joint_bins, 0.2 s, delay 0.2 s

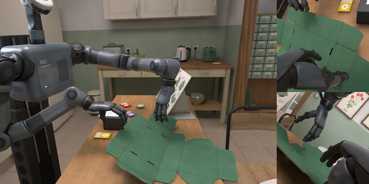R joints -13 11 -49 132 -34 -61 33, 440 -12 128, 42 11 -90, 88 22 43, 70, tips 17 3 123, 27 90 125, 6 90 124, -16 90 121. L joints 64 42 -54 79 83 -92 -67, 630 172 137, 18 43 -88, 34 81 47, 65, tips 63 -34 118, 30 -118 116, 6 -112 125, -18 -103 120. Torso joints 654. Base. Camera 829 -734 522, -34 89 -30, 94 35 -3

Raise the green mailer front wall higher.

128 128 128 128 128 128 128 185 128 128 128 128 128 128 128 128 128 128 128 128 128 128 128 128 128 128 128 74 127 127 127 129 123 123 128 126 126 128 127 127 128 128 128 128
